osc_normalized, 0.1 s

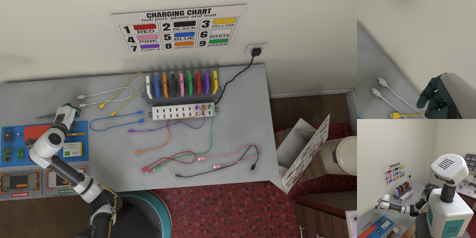R 495 -386 993, -7 -23 -97, 80 -59 8, 12, tips 17 28 106, 17 66 107, 6 43 74, -10 40 66, -21 39 60. Base. Camera 48 -548 2091, 12 -11 -99, -72 -70 -1

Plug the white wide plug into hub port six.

[0.048, -0.046, -0.038, 0.067, -0.049, -0.013, 0.75, 0.000, 0.000, 0.000, 0.000, 0.000, 0.000, 0.000, 0.000, 0.000, 0.000, 0.000, 0.000, 0.000, 0.000, 0.000, 0.000, 0.000, 0.000]
